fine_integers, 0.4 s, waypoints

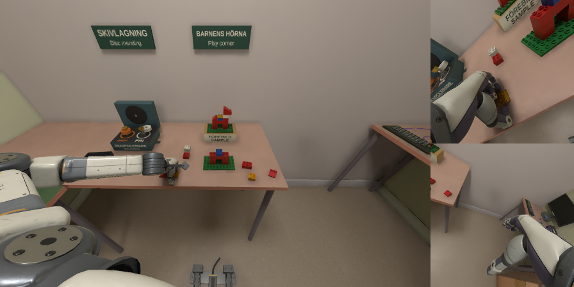R 400 -380 324, 0 0 -100, 100 0 0, 96, tips 15 -12 123, 21 106 124, 4 106 125, -13 107 122, -28 104 102. L 454 385 -3, 0 0 -100, -92 -38 0, 27, tips 16 -18 106, 16 -76 108, 6 -43 74, -10 -40 66, -21 -39 60. Base. Head 23 39. Camera 128 34 554, 71 31 -63, 40 -92 0
40038,-38015,32358,22210,22218,4,9600,1494,-1204,12306,2111,10565,12424,395,10633,12532,-1254,10668,12163,-2814,10436,10223,45437,38504,-342,26093,-17489,9,2727,1621,-1754,10635,1607,-7629,10770,612,-4332,7444,-996,-4046,6628,-2103,-3870,5956,0,0,0,4074,6824

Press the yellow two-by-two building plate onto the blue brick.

40101,-38011,32283,22211,22218,5,9600,1492,-1201,12307,2112,10562,12425,393,10631,12533,-1256,10666,12164,-2815,10434,10224,45376,38500,-408,26080,-17485,-13,1982,1721,-2254,10635,1708,-7134,10762,581,-4309,7439,-932,-4051,6581,-2144,-3867,5970,-13,-8,0,4074,6824
